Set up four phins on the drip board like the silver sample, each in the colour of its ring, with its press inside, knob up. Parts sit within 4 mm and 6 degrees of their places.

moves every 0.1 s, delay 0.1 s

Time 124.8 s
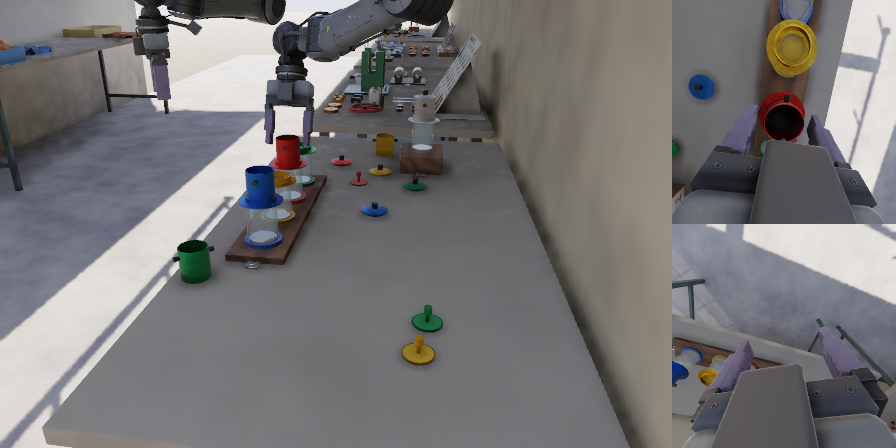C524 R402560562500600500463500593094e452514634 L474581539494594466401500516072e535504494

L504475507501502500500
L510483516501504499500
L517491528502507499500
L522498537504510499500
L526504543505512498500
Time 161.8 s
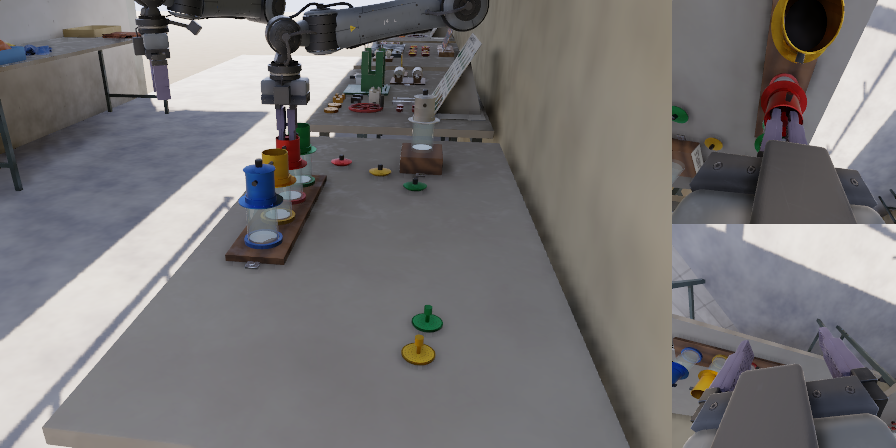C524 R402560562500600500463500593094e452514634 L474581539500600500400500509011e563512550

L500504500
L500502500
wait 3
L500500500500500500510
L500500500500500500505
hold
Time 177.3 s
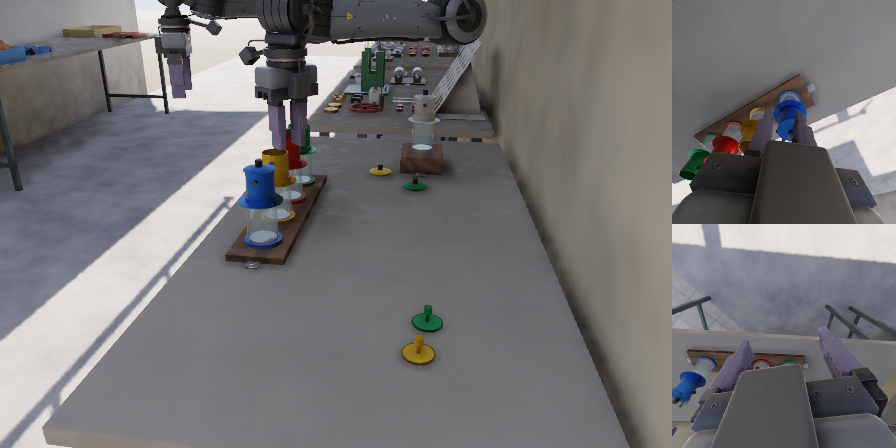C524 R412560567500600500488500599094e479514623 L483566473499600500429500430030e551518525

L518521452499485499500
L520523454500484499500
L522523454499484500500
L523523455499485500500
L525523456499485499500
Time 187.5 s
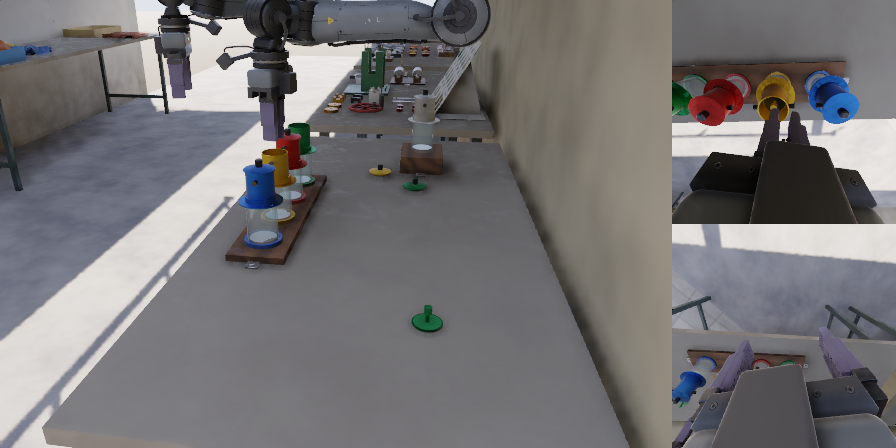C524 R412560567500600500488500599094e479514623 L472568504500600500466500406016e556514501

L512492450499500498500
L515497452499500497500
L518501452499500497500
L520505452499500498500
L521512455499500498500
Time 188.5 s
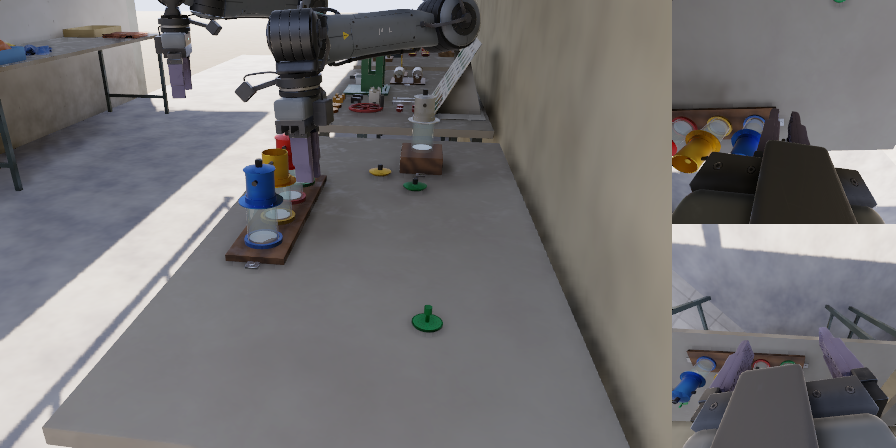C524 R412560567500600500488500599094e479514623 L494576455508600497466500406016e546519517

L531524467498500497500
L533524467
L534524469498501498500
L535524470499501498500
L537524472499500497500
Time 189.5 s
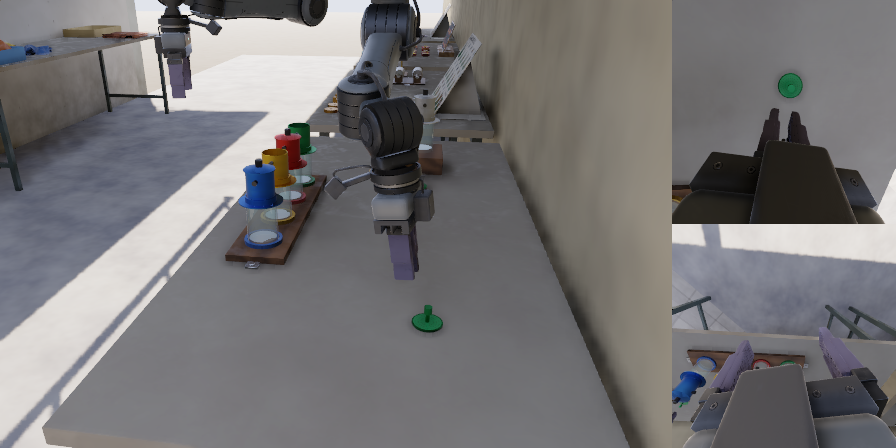C524 R412560567500600500488500599094e479514623 L531601425515599495466501406016e524522512

L512507492
L508505496499500499500
L504502498
hold
hold
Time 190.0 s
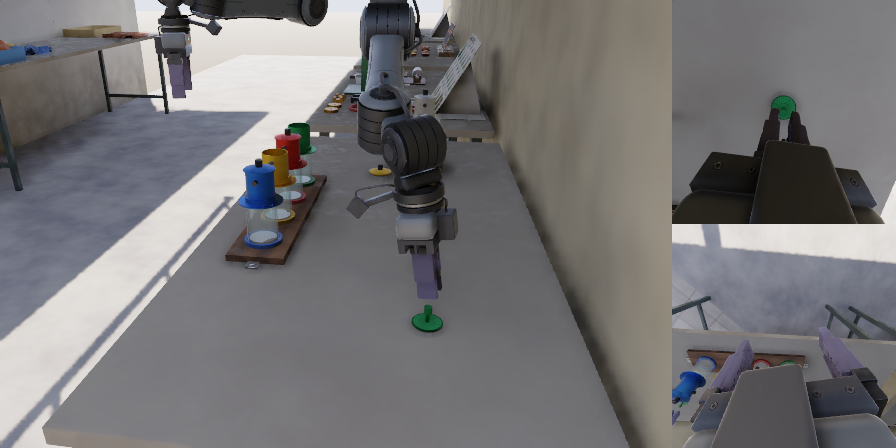C524 R412560567500600500488500599094e479514623 L536604422516599494466500406016e524522509

L500502500500500500514
L501504500
L501508499
L500511499
L500513500
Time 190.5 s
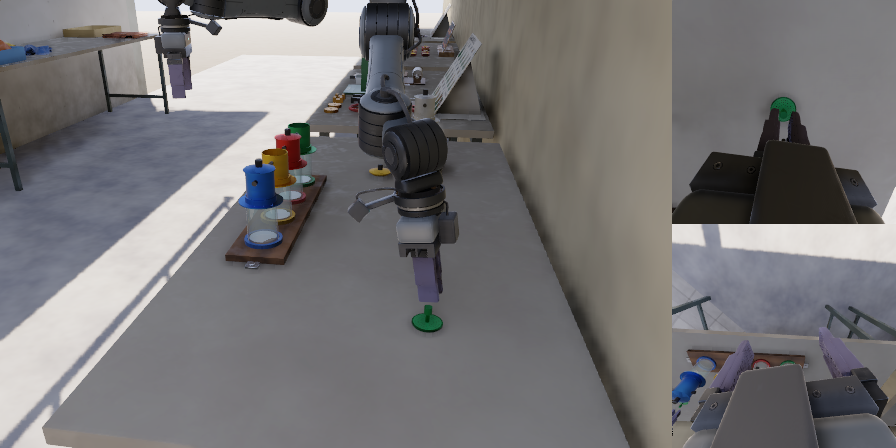C524 R412560567500600500488500599094e479514623 L537606422516599494466500406021e523521508

L500513500
L500510500
L500506499
hold
hold
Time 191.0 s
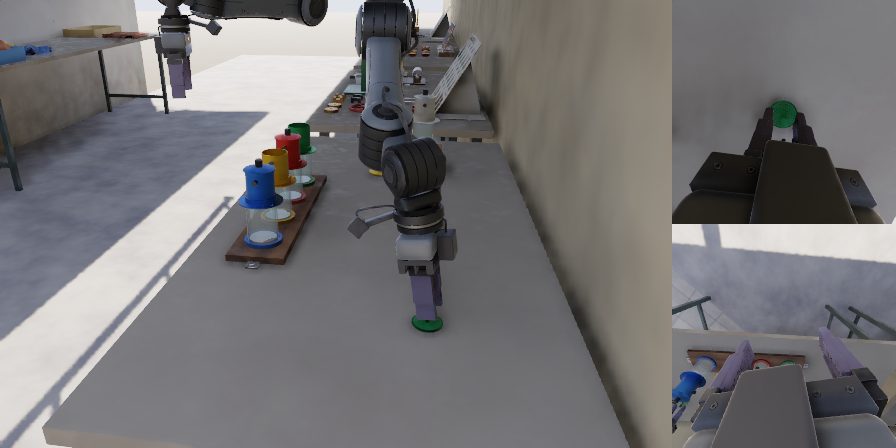C524 R412560567500600500488500599094e479514623 L536612422516599494466500406030e522521506

hold
L500500501500500500478
hold
L500500500
hold
hold
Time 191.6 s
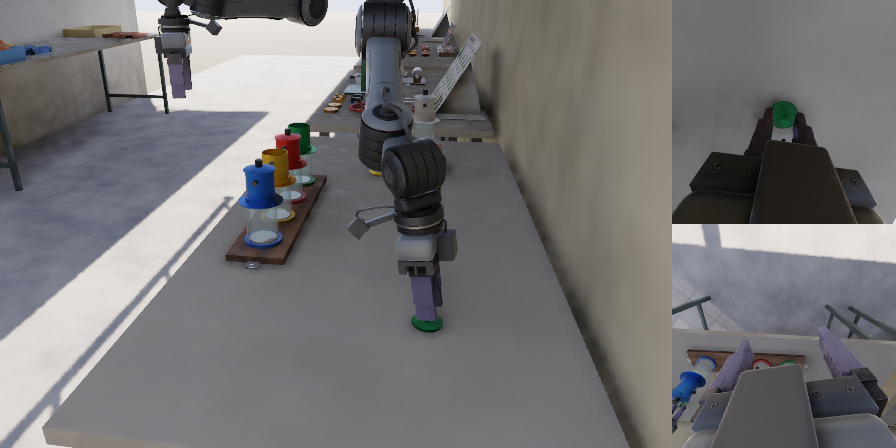C524 R412560567500600500488500599094e479514623 L536611422516599494466500406029e521521506

hold
hold
hold
L500497500500500500496
L500492500
L496486503500501500500
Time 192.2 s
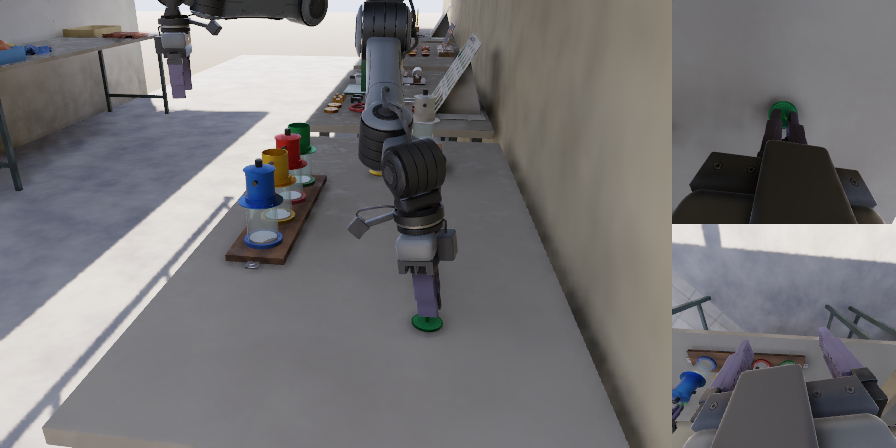C524 R412560567500600500488500599094e479514623 L536610422516599494466500406011e522521507

L490479506500503500500
L481476512500505500500
L471475518500508500500
L464475524501510500500
L462474527501511500500
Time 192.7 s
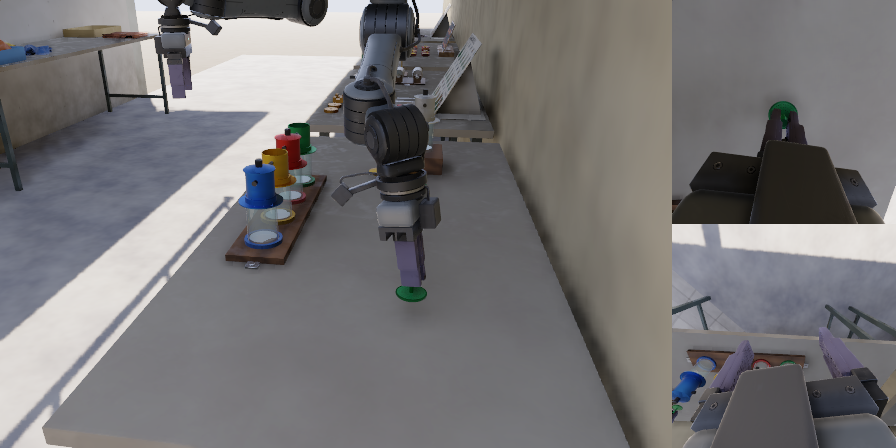C524 R412560567500600500488500599094e479514623 L526598428515598492457499410011e527522518

L463474528500512500500
L464474529500512500500
L465474530501512500500
L466473530501512500500
L468472532501512500500e540490484
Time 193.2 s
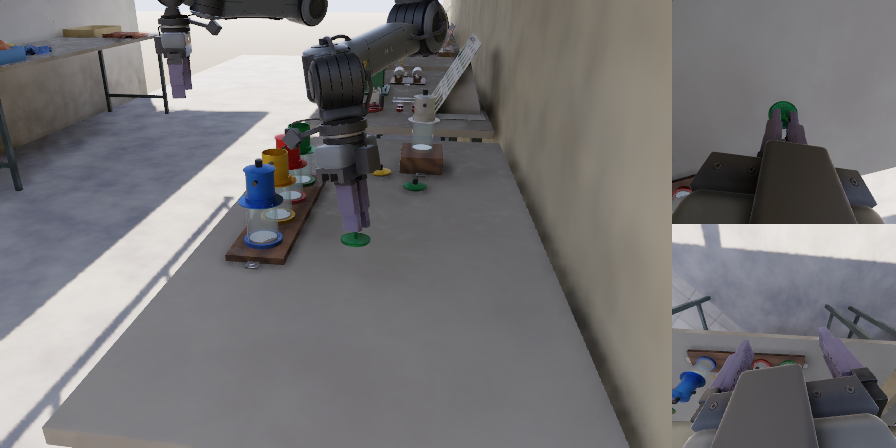C524 R412560567500600500488500599094e479514623 L506583444514598489438500422011e545520521

L469472534501512500500
L470472535501513500500
L471472536501513500500
L474472537500513500500
L476472538500513500500
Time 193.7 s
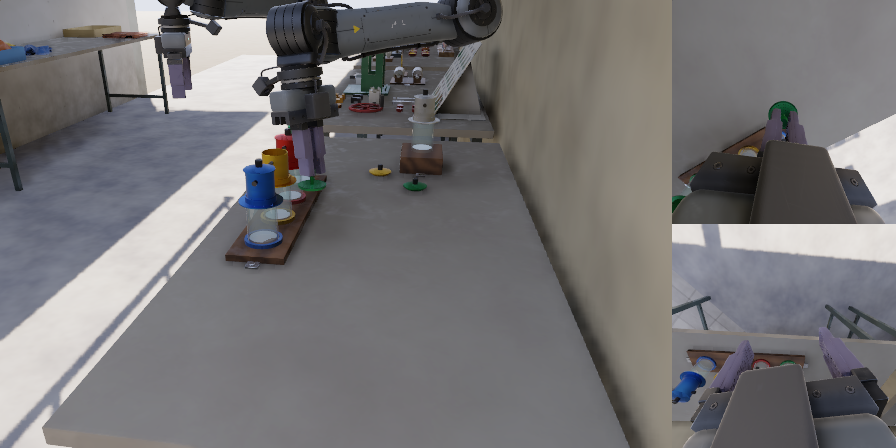C524 R412560567500600500488500599094e479514623 L491569461511598486422500437011e560514508

L478477540501513500500
L479484542501513500500
L480492545501514500500
L482498548501515500500
L484501550500516501500
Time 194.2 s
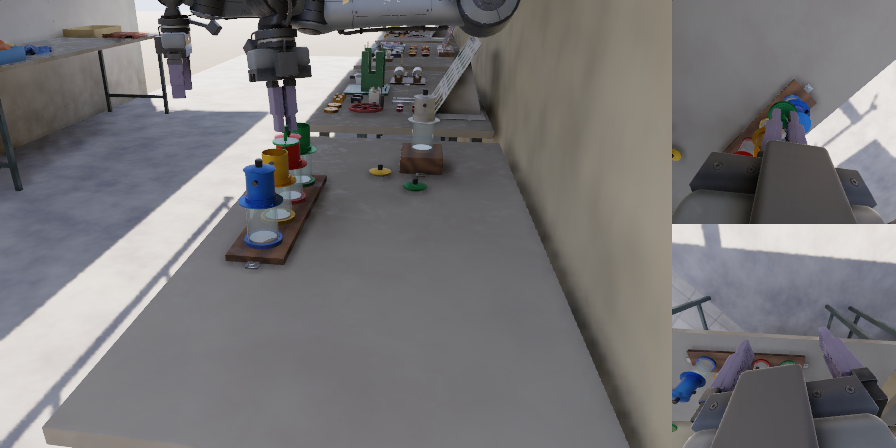C524 R412560567500600500488500599094e479514623 L478559486507598484408500461011e559508488

L487501552500516501500
L490502552501515500500
L492503553501515500500
L495503553501515500500
L498503553500515500500
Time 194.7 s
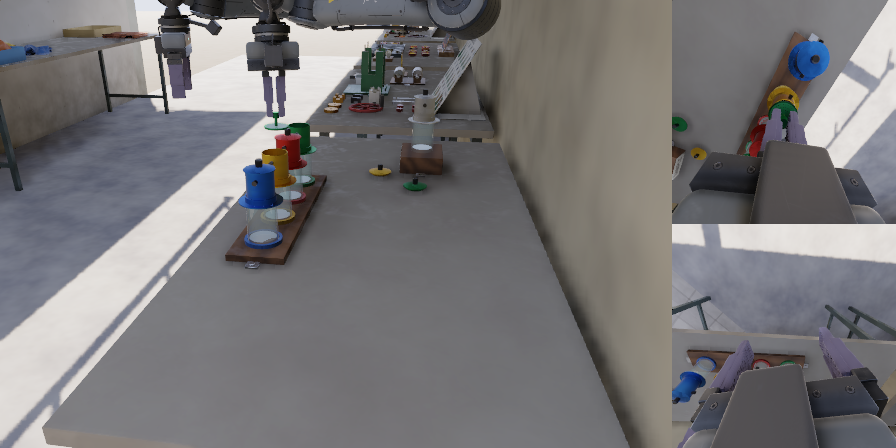C524 R412560567500600500488500599094e479514623 L472560515502598482401500489011e546509480

L501503554500514500500
L503504553501514500500
L506504553501514500500
L508504553501513500500
L509506549500512500500
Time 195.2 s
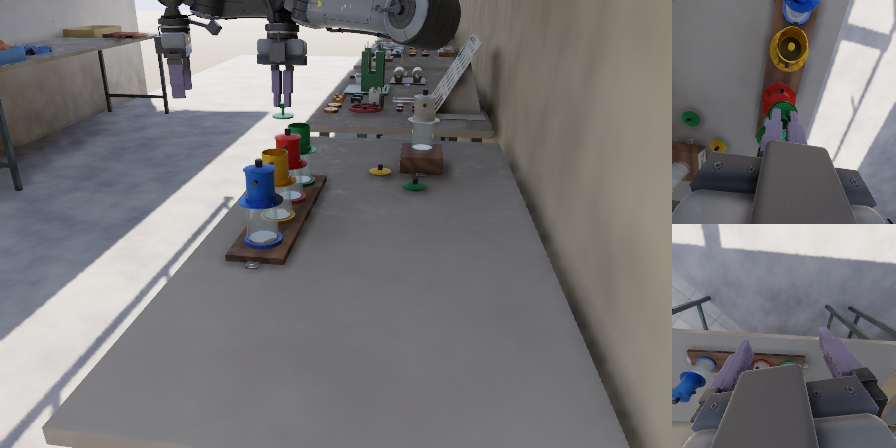C524 R412560567500600500488500599094e479514623 L473561544497598483401500516011e530515485

L510510544500511499500
L509512536500509499500
L507513528501507500500
L505512518501505500500
L504509511500503500500
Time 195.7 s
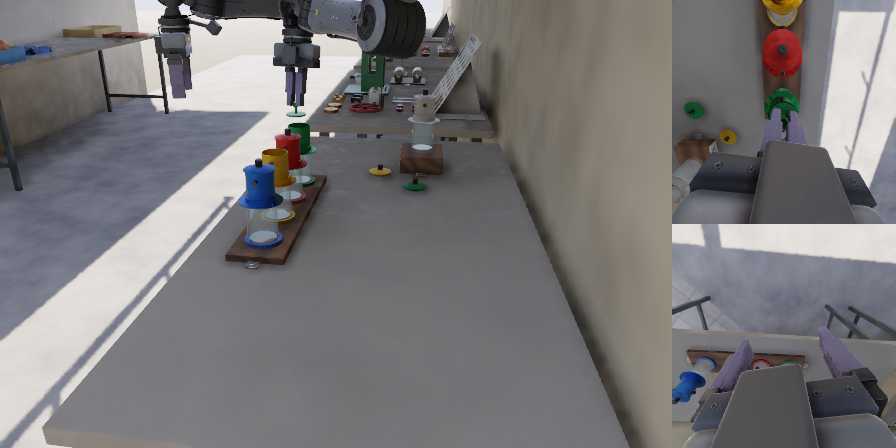C524 R412560567500600500488500599094e479514623 L478567564494598484406500533011e523518494

L502505506
hold
L500501500
hold
hold
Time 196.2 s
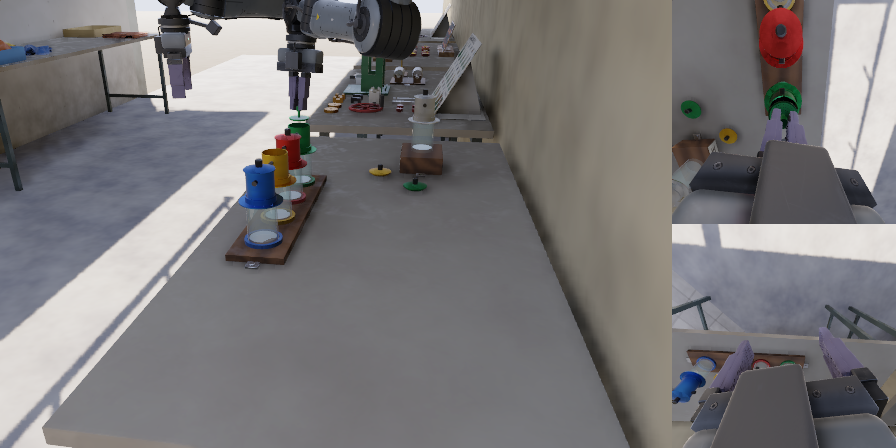C524 R412560567500600500488500599094e479514623 L478569566494598484406500534011e522519495

L500502500
L500506500
L500512500
L500517500
L500518500
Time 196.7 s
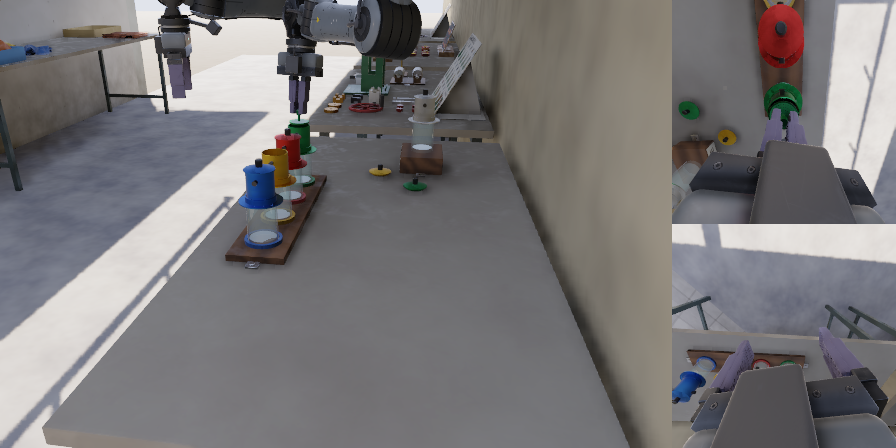C524 R412560567500600500488500599094e479514623 L478573566494598483406500534011e522519495

L500517500
L500515500
L500512500
L500507500
L500504500
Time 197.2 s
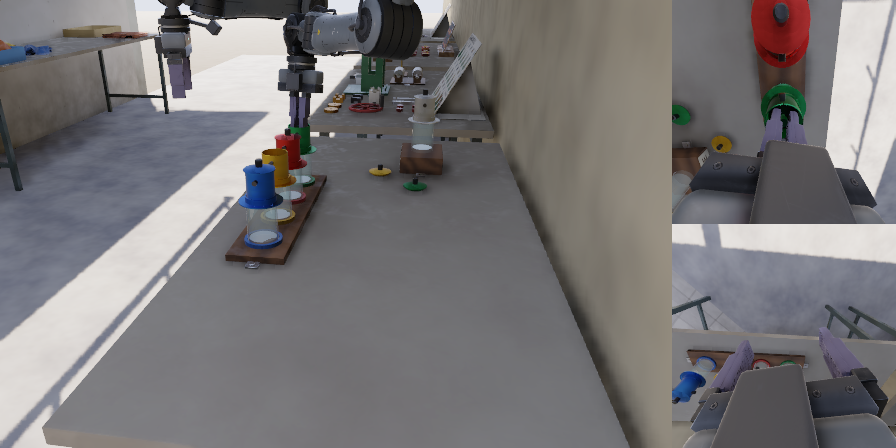C524 R412560567500600500488500599094e479514623 L478581566494598483406500534011e523519496

L500502500
hold
hold
L500500500500500500510
L500500500500500500505
hold
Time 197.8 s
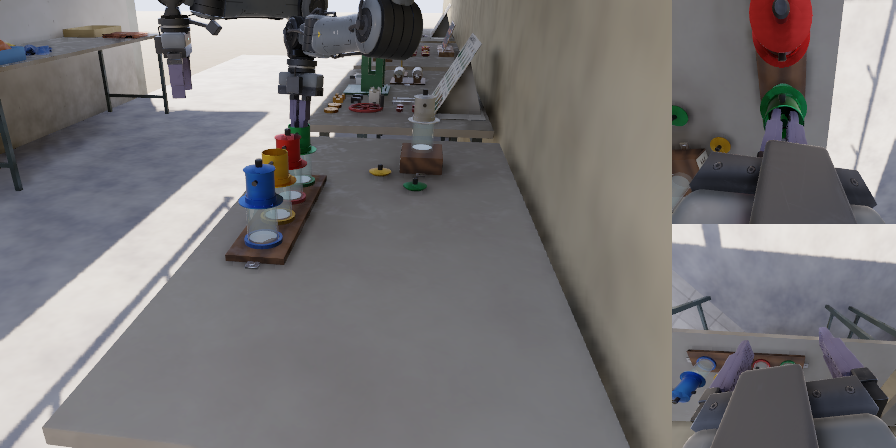C524 R412560567500600500488500599094e479514623 L478582566494598483406500534011e523519496

hold
L500499500
L500494500
L500489500
L501481500
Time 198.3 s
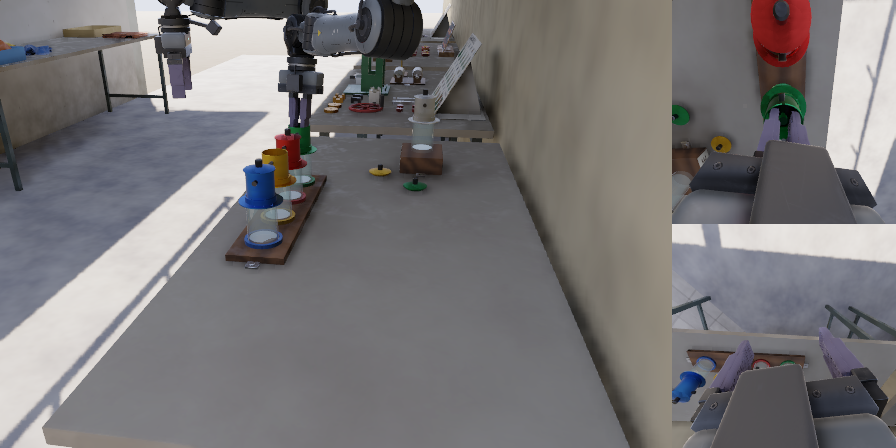C524 R412560567500600500488500599094e479514623 L478579566494598484406500534016e523519495

L504476500501501500500
L514480499501503500500
L526487499501505499500
L537493500502506499500
L545499500503508498500
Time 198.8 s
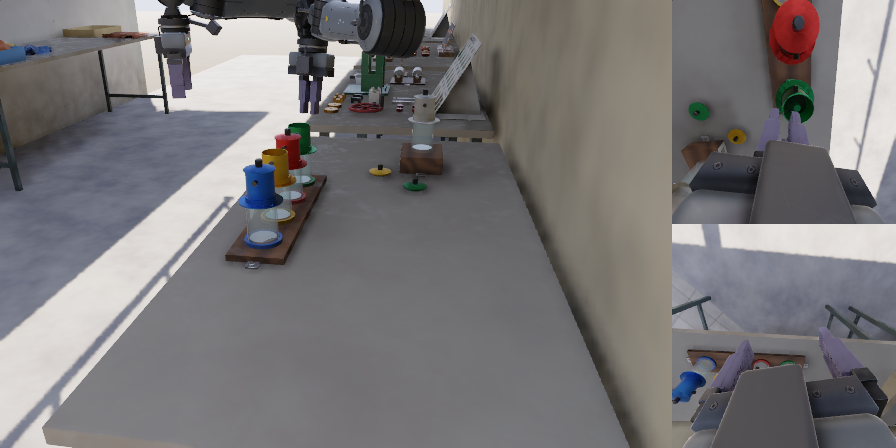C524 R412560567500600500488500599094e479514623 L489570567494599487409500541016e524517489

L547510499503509498500
L546519500503508498500
L545525500503508498500
L545528500503508498500
L544529500503508498500
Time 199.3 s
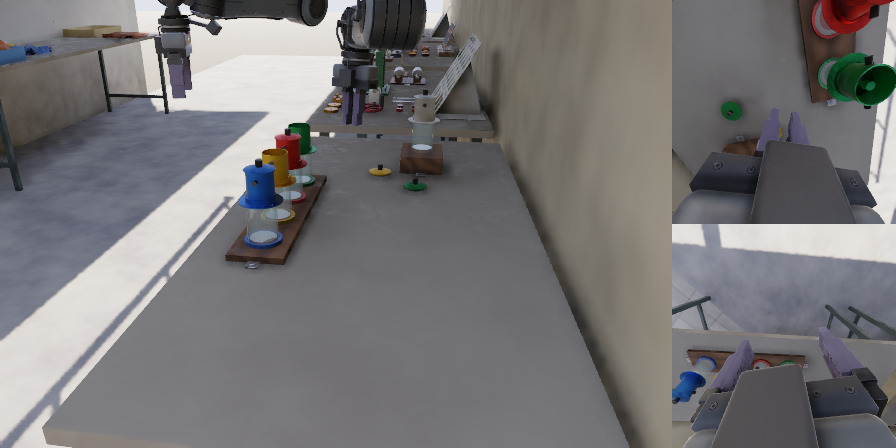C524 R412560567500600500488500599094e479514623 L514581567495600493416500555016e522513481

L544529500503507497500
L544530500503507497500
L543531500503508498500
L538529500502507498500
L533526500502506498500e504505511
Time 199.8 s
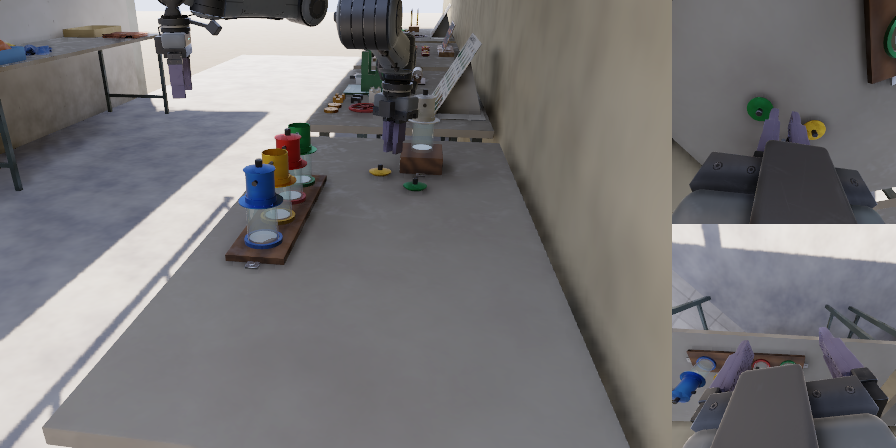C524 R412560567500600500488500599094e479514623 L536596567497600498424500565016e515514484

L529521500502505498500e509504508
L522516499501504498500
L513511500501502499500
L508506501
L504503500500501500500
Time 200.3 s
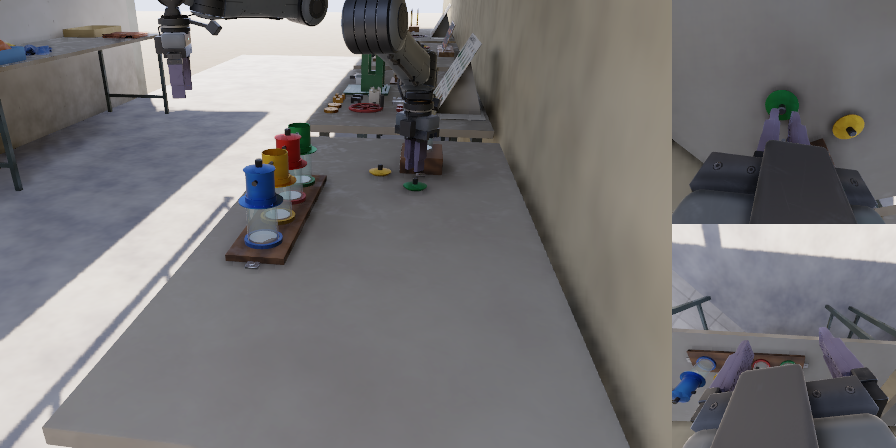C524 R412560567500600500488500599094e479514623 L548605567500600500429500570016e517516489

hold
hold
L499502499500500500516
L500504499
L500507500
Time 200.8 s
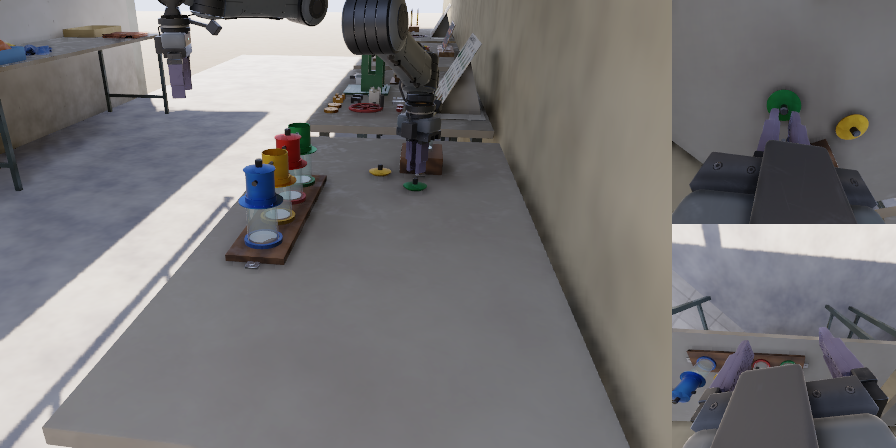C524 R412560567500600500488500599094e479514623 L548607566500600500429500571016e517516489

L500511500
L500513500e512501500
L500513500
L501510500
L499506501
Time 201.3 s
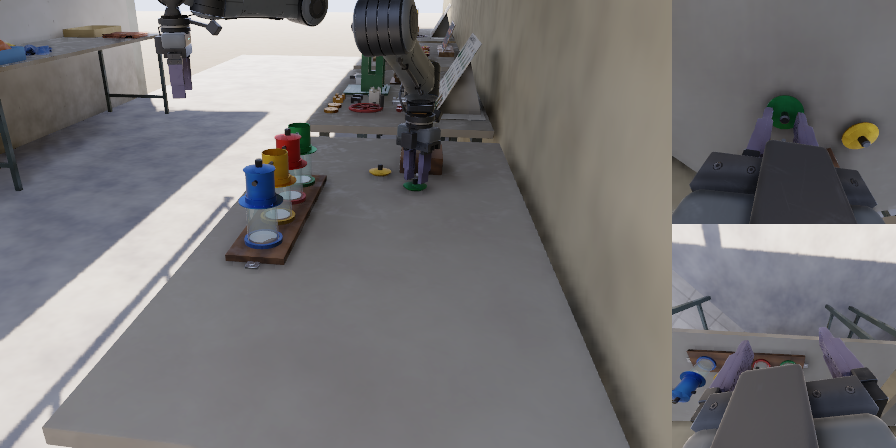C524 R412560567500600500488500599094e479514623 L548612566500600500430500571032e521517490

L499503500
hold
hold
L500500500500500500477
hold
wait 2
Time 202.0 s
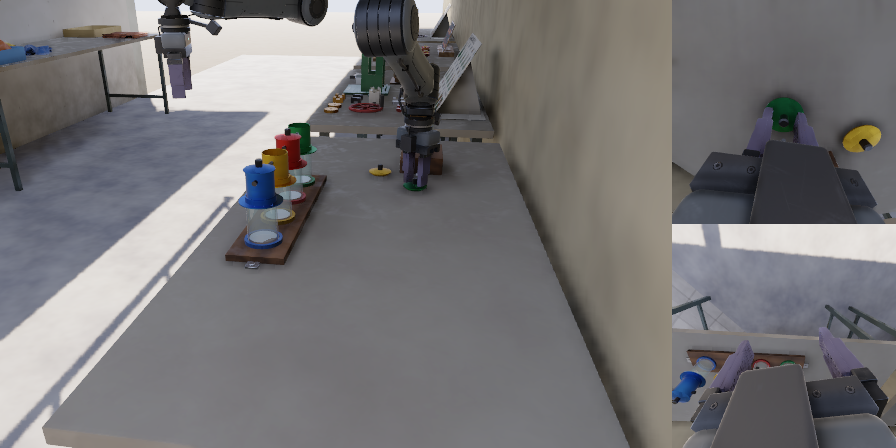C524 R412560567500600500488500599094e479514623 L548614567500600500430500571031e522517491

hold
hold
L500499500
L500495500500500500495
L499489500
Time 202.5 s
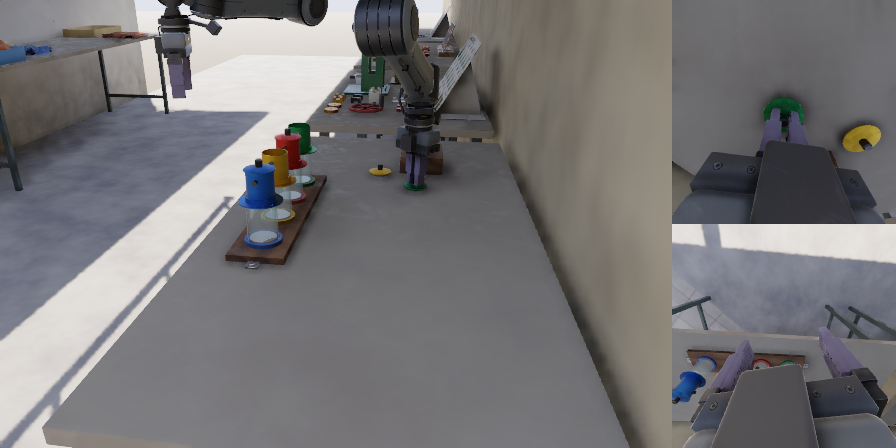C524 R412560567500600500488500599094e479514623 L548613567500600500430500571013e522517491

L497479502500500500504
L494470505
L489462509
L485458512
L484459513
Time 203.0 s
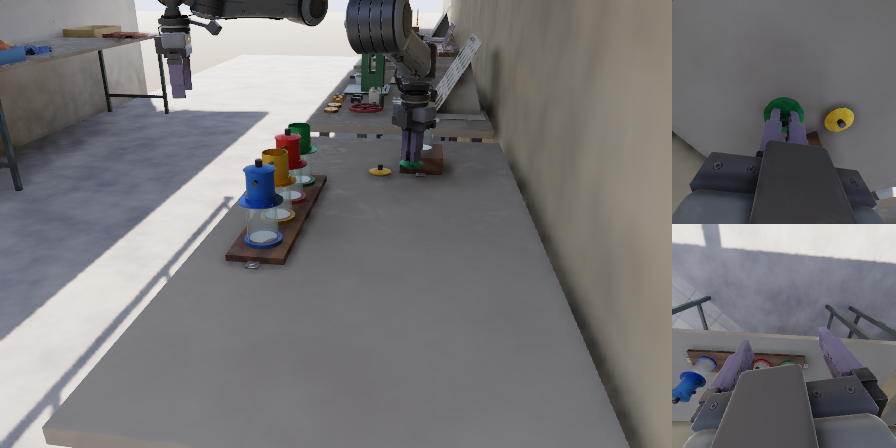C524 R412560567500600500488500599094e479514623 L544595570500600500430500571013e517516487

L482464513
L475471516
L467477518
L461480518
L457481516
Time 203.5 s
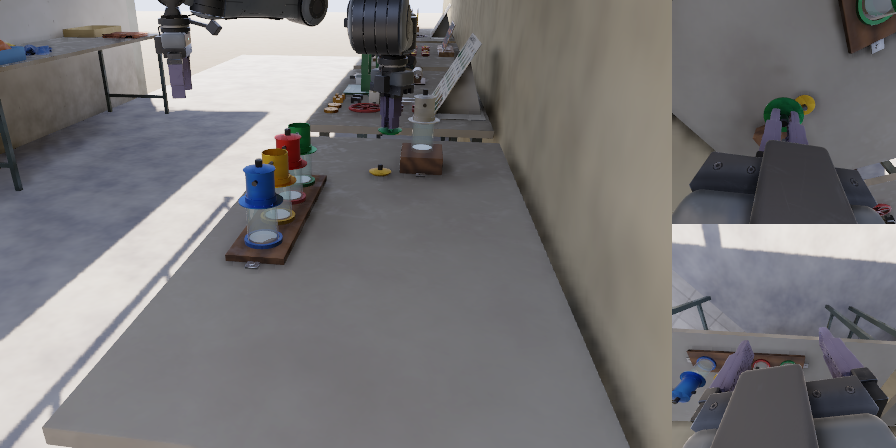C524 R412560567500600500488500599094e479514623 L530581578500600500430500571013e519516488

L454482511
L453482505e517503508
L453483498
L453486493
L453490488
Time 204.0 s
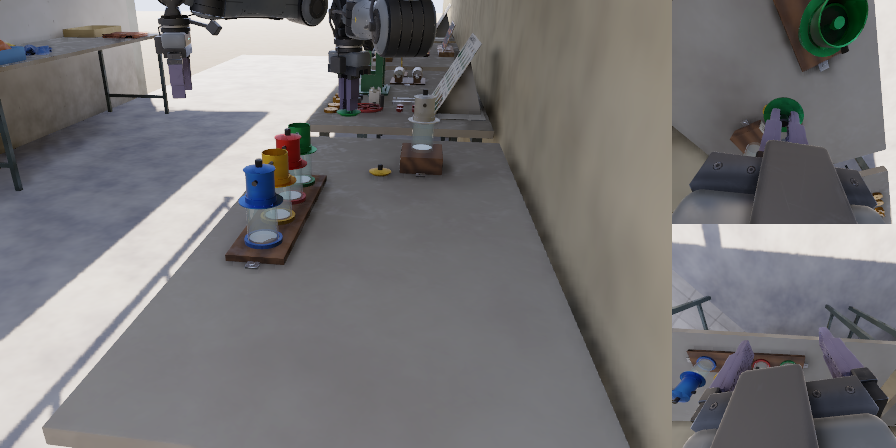C524 R412560567500600500488500599094e479514623 L502570580501600500430500571013e531518494

L455494484
L460500481
L466504481
L474506483
L480505486
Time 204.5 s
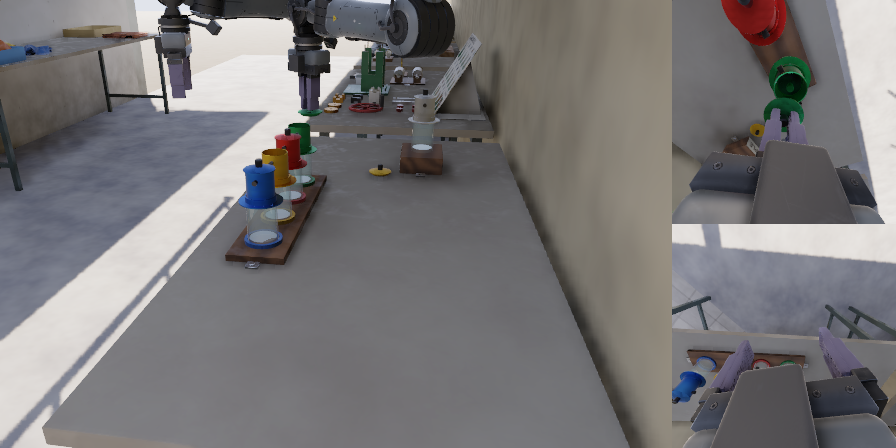C524 R412560567500600500488500599094e479514623 L483570571501600500429500571013e536518498

L486504490
L493503494
L497501497
L499500499
hold
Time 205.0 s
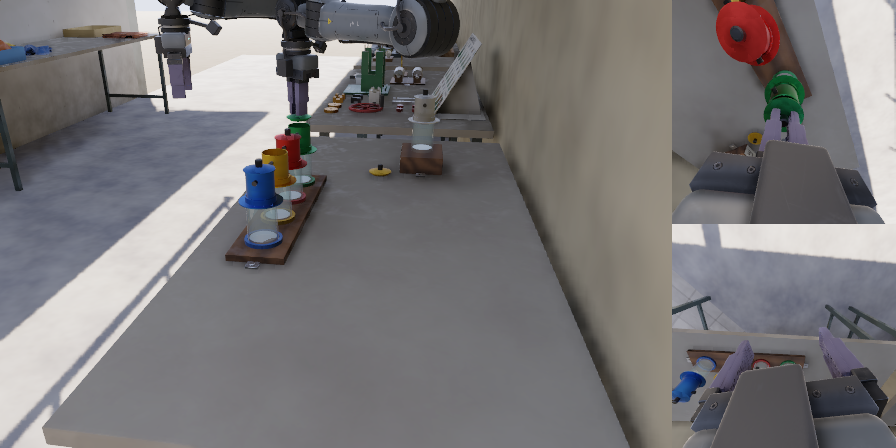C524 R412560567500600500488500599094e479514623 L478571567500600500430500571013e538519499

hold
L500503500
L500506501
L500509501
L500510501
L500508500
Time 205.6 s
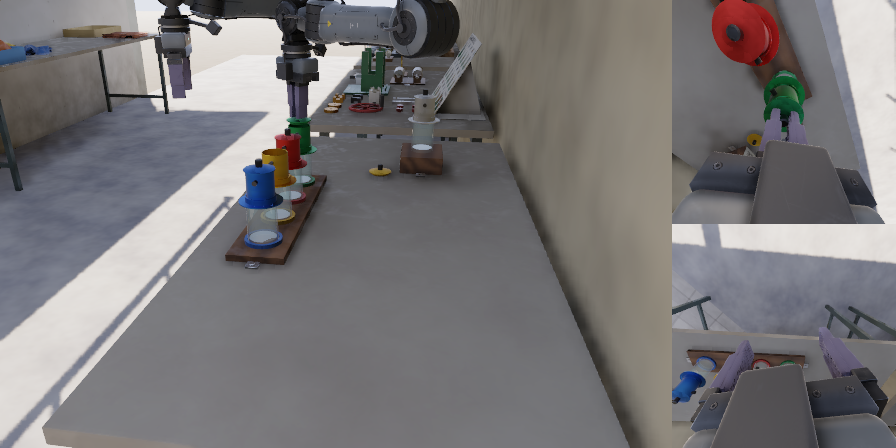C524 R412560567500600500488500599094e479514623 L478574567500600500430500571013e539519500

L500505500
hold
hold
L500500500500500500519
hold
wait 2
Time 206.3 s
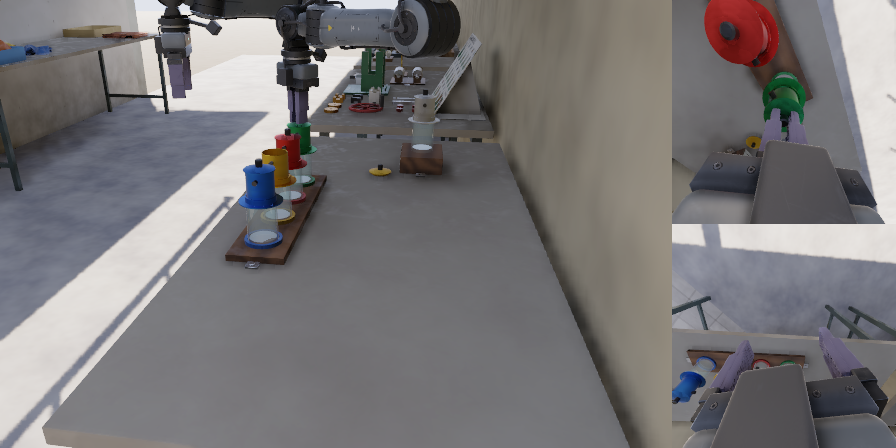C524 R412560567500600500488500599094e479514623 L478576567500600500430500571013e539519500

hold
hold
L500499500
L500495500
L500490500
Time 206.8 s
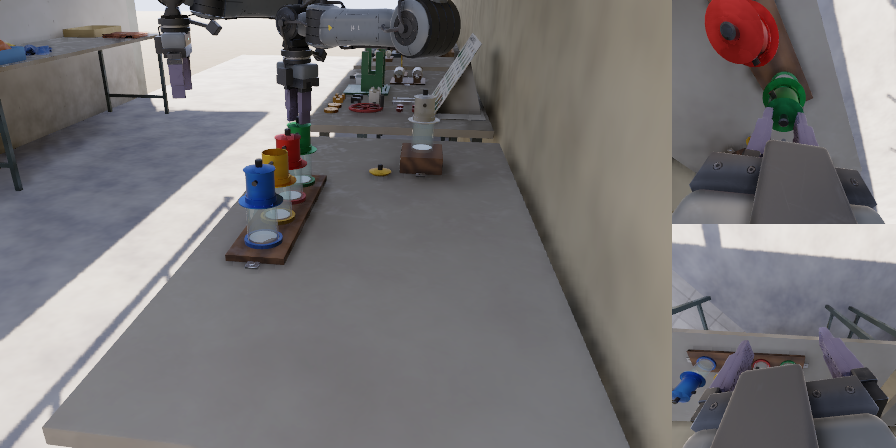C524 R412560567500600500488500599094e479514623 L478575567500600500430500571032e539519500

L501483501
L504478502500499500500
L513482506500497500500
L522488511500494500500
L530494516500492500500
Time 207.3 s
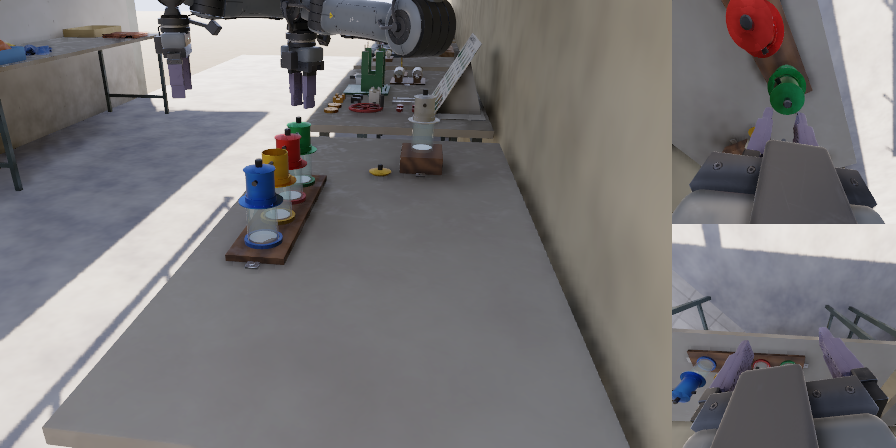C524 R412560567500600500488500599094e479514623 L484566570500600500426500567032e535518496

L535499518500492499500
L534508517500492499500
L532519516500492500500
L531528517501492500500
L532532517501492500500
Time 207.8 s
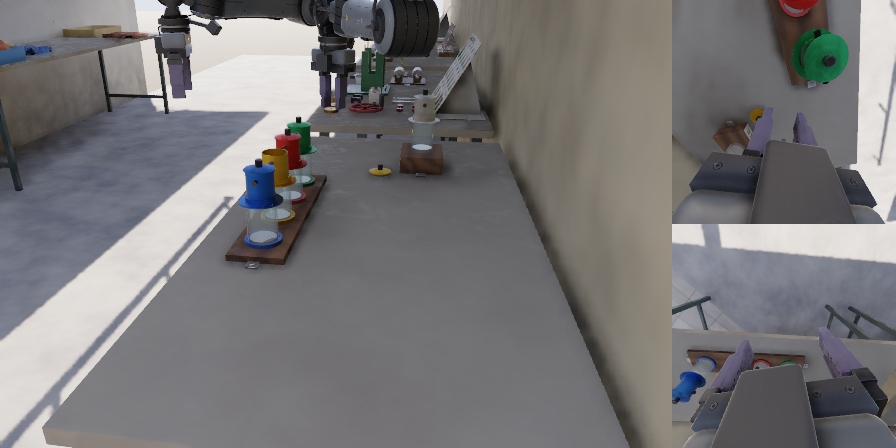C524 R412560567500600500488500599094e479514623 L500572578500600499417500556032e530518493

L532535517501492499500
L531535516500493499500
L532535516500493500500
L529535516501493500500
L526532514501493500500
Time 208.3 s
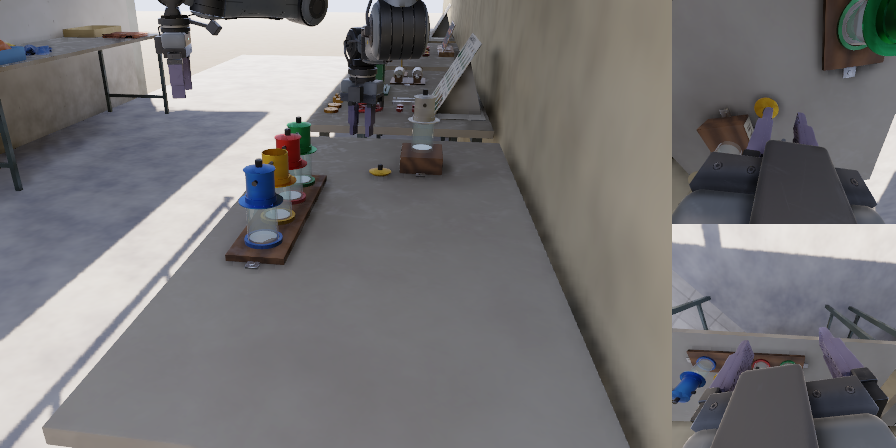C524 R412560567500600500488500599094e479514623 L517591588500600500410500544032e528520499

L524528512500494500500
L519523509500496500500
L514518507501497500500
L510512505501498500500
L506507503500498500500
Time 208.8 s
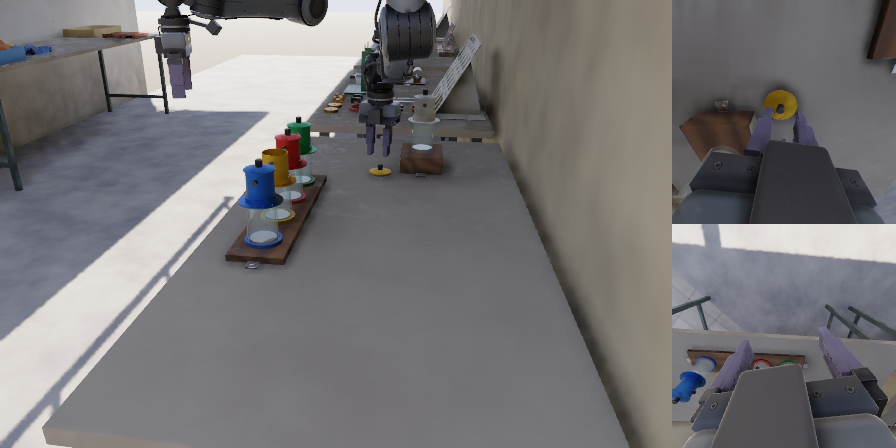C524 R412560567500600500488500599094e479514623 L528605593500600500406500535032e533521509

L502503501
hold
hold
hold
L500505500
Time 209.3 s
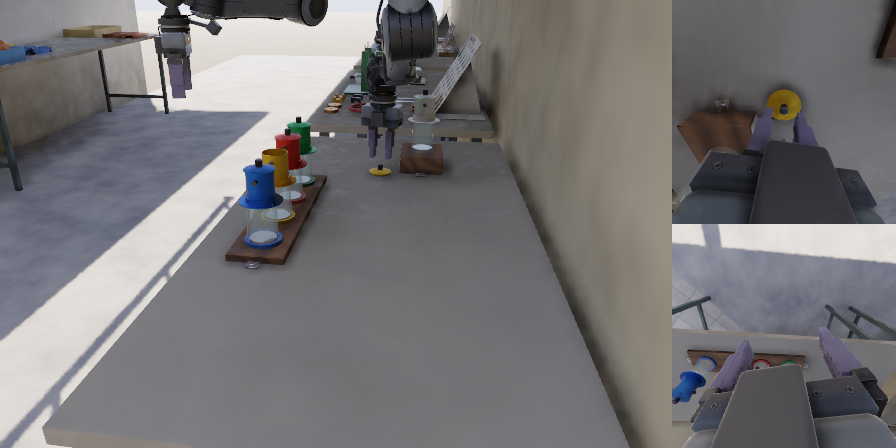C524 R412560567500600500488500599094e479514623 L529606594500600500406500534032e533521509

L500511500
L500515500e502500504
L500515500e501500504
L499512499
L500508500
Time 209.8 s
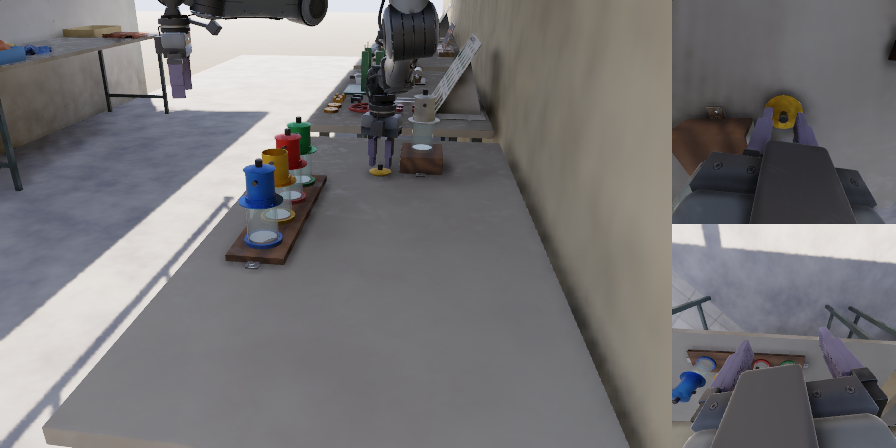C524 R412560567500600500488500599094e479514623 L528612593500600500406500534032e534521511

hold
hold
L500500500
hold
L500500500500500500477
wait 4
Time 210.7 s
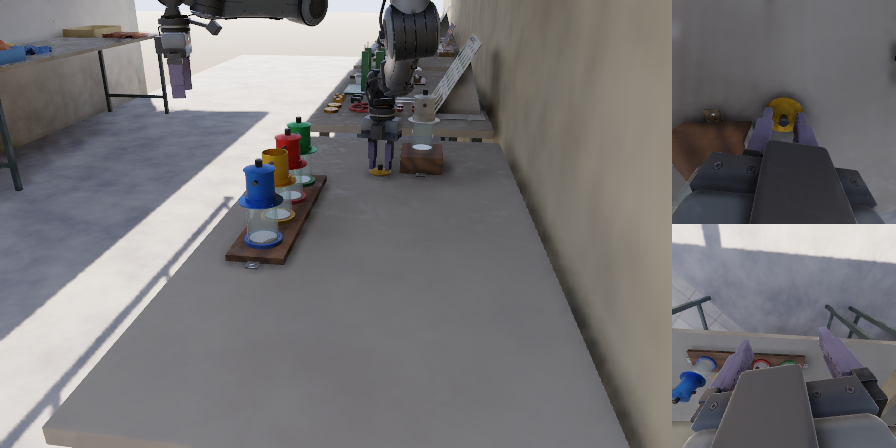C524 R412560567500600500488500599094e479514623 L529614594500600500406500534032e535521512

hold
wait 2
L500499500500500500495
L500495500
L499488499500500500504
L496479498
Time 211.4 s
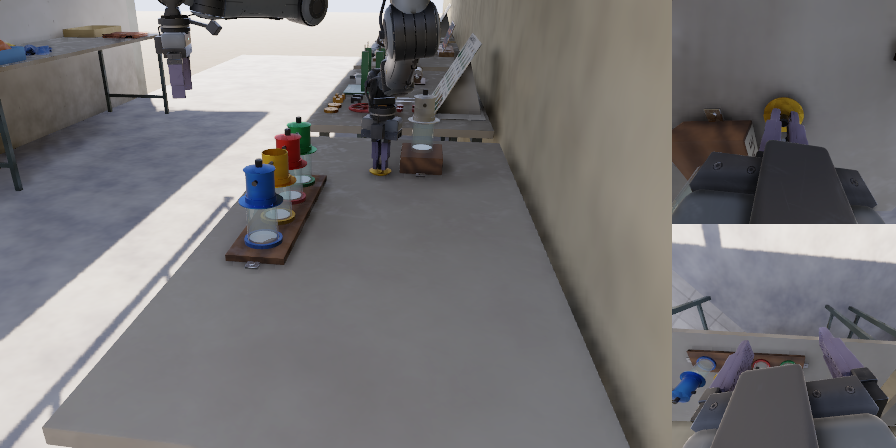C524 R412560567500600500488500599094e479514623 L529612594500600500406500534013e534521511

L491471496
L481466493
L472464489
L468462487
L469461485
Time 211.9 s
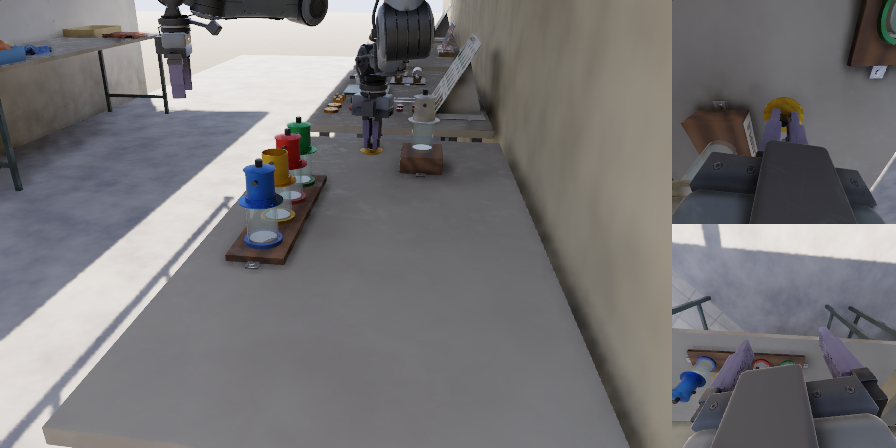C524 R412560567500600500488500599094e479514623 L519594590500600501406500534013e529520502

L470461484
L470462483
L471461483e499496486
L472461482e501497488
L474465481e500497490
